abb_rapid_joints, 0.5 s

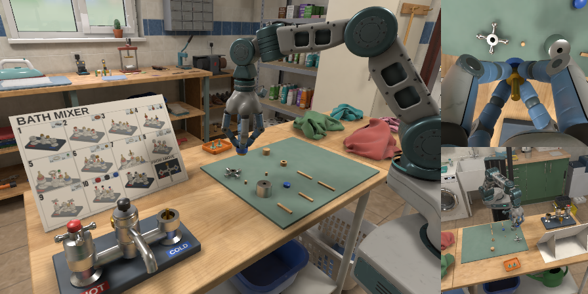R joints 18 -58 30 77 0 72 -120, 563 231 156, 0 0 -100, -93 36 0, 17, tips 0 -18 157, 19 0 157, 0 18 157, -17 0 157. Torso joints 571. Base. Camera -105 592 478, 84 -36 -41, -39 -92 2
MoveAbsJ [18.5,-58.0,30.3,77.4,0.4,72.4,-119.5], vmax, fine, tool0;
g_MoveTo 16.9;
Set_thumb [0.0,-17.7,156.6];
Set_index [19.3,0.0,156.7];
Set_middle [0.0,18.2,157.2];
Set_ring [-16.7,0.0,157.0];
Set_torso [571.2];
Set_base [0.0,0.0,0.0];

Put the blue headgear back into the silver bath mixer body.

MoveAbsJ [8.4,-64.6,33.0,70.6,1.5,76.5,-133.6], vmax, fine, tool0;
g_MoveTo 1.9;
Set_thumb [0.0,4.0,143.6];
Set_index [-12.7,0.0,135.5];
Set_middle [0.0,-15.2,134.7];
Set_ring [15.4,0.0,134.7];
Set_torso [572.0];
